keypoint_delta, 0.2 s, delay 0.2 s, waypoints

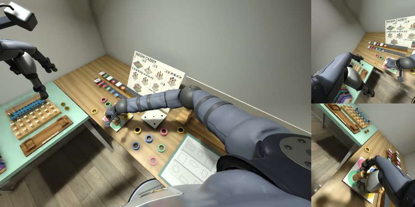R -250 655 378, 0 100 0, -87 0 50, 34, tips 15 22 124, 24 71 125, 7 71 125, -10 40 66, -22 39 60. L -308 232 264, 0 100 0, 34 0 -94, 96, tips 15 12 123, 24 -105 124, 6 -106 125, -10 -40 70, -21 -38 65. Base. Head -20 52. Camera 728, 0 79 61, 100 0 0

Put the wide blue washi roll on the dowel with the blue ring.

R500499500504499498496499502t500500500i500501500m500500500r500500500l500501500 L500500501t500498501i500503500m500502500r500500498l500499497 B500500500 E501500
